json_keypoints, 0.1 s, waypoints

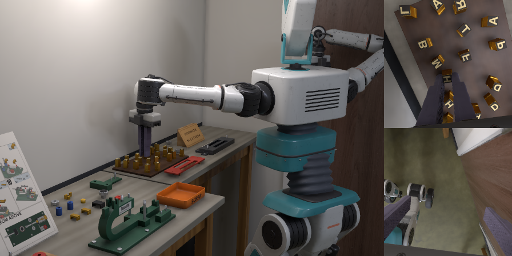R 280 -340 241, 0 0 -100, 0 -100 0, 128. L 484 371 34, 0 0 -100, -96 -27 0, 14. Base. Camera -1238 1365 632, 79 -56 -24, -57 -82 2
{"right": {"points": [280.4, -339.9, 360.6, 280.5, -265.9, 240.6, 280.3, -413.9, 240.6]}, "left": {"points": [483.0, 371.2, 153.6, 467.2, 366.7, 33.5, 499.9, 376.0, 33.7]}, "base": [0.0, 0.0, 0.000]}

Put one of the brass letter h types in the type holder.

{"right": {"points": [280.4, -339.9, 360.6, 280.6, -266.0, 240.6, 280.4, -414.0, 240.6]}, "left": {"points": [483.6, 371.1, 170.7, 474.4, 368.1, 50.7, 494.0, 373.8, 50.8]}, "base": [0.0, 0.0, 0.001]}
